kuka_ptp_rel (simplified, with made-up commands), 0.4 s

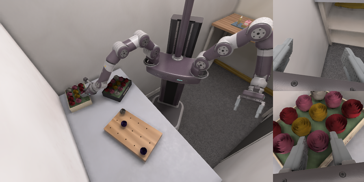R joints 32 37 47 60 -102 36 -45, 478 -603 76, 18 -80 -58, -98 -22 0, 44. L joints 76 30 -4 130 77 50 3, 304 483 176, 75 -8 -65, -40 -85 -35, 94. Torso joints 671. Base. Camera 929 93 904, -57 -29 -77, -39 92 -5

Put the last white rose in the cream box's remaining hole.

R: PTP_REL {A1 -0.16, A2 -1.44, A3 -0.55, A4 1.27, A5 1.10, A6 -0.04, A7 -1.20}
